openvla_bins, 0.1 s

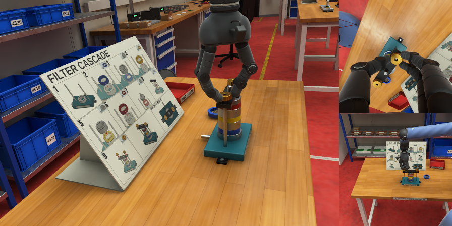R 130 -52 674, 9 90 42, -98 15 -11, 22, tips 0 -23 177, 15 22 178, -15 21 178. Base. Camera 1254, -9 -91 -41

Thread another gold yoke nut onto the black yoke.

128 128 128 125 97 114 42 128 126 128 128 130 128 128 130 128 128 128 128
